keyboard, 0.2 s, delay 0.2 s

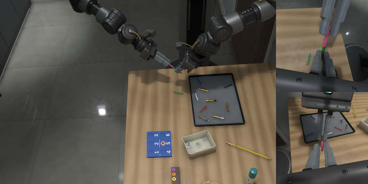R 28 958 989, 76 58 -30, -18 -27 -95, 12. L 79 985 969, -53 82 21, 37 0 93, 6. Camera 1106, -8 75 65, 99 10 0

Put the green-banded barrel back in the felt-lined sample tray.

R> i18 e14 l7 L> x5
